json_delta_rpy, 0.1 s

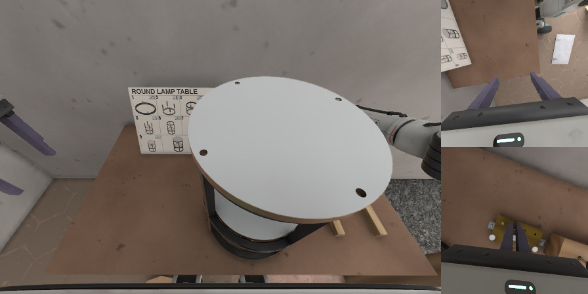R 647 -349 656, 27 5 -96, 19 -98 0, 7. L 348 420 931, 0 0 -100, -100 4 0, 90. Base. Head 0 50. Camera 147 0 1245, 64 0 -77, 0 -100 0

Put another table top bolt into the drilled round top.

{"right": {"position": {"x": -0.2, "y": 0.9, "z": 12.8}, "grip": 0.00}}
